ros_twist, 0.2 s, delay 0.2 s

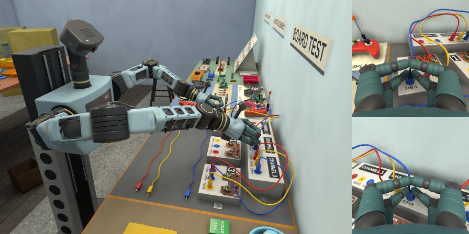R 719 -24 111, 86 30 -40, 33 -94 0, 0, tips 19 -4 109, 19 8 109, -19 8 130, -19 -8 130. L 585 249 81, 92 -18 -35, -18 -98 4, 0, tips 19 4 109, 19 -8 109, -19 -8 129, -19 9 130. Base. Camera 612 -814 539, -21 88 -43, 97 22 -1

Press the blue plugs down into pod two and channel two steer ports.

right_twist: {linear: {x: 0.000, y: 0.000, z: 0.000}, angular: {x: 0.00, y: 0.00, z: 0.00}}
right_gripper: {position: 0.000}
right_thumb: {thumb_x: 0.000, thumb_y: 0.000, thumb_z: 0.000}
right_index: {index_x: 0.000, index_y: 0.000, index_z: 0.000}
right_middle: {middle_x: 0.000, middle_y: 0.000, middle_z: 0.000}
right_ring: {ring_x: 0.000, ring_y: 0.000, ring_z: 0.000}
left_twist: {linear: {x: 0.000, y: 0.000, z: 0.000}, angular: {x: 0.00, y: 0.00, z: 0.00}}
left_gripper: {position: 0.000}
left_thumb: {thumb_x: 0.000, thumb_y: 0.000, thumb_z: 0.000}
left_index: {index_x: 0.000, index_y: 0.000, index_z: 0.000}
left_middle: {middle_x: 0.000, middle_y: -0.095, middle_z: 0.026}
left_ring: {ring_x: 0.000, ring_y: 0.101, ring_z: 0.034}
cmd_vel: {linear: {x: 0.000, y: 0.000}, angular: {z: 0.00}}
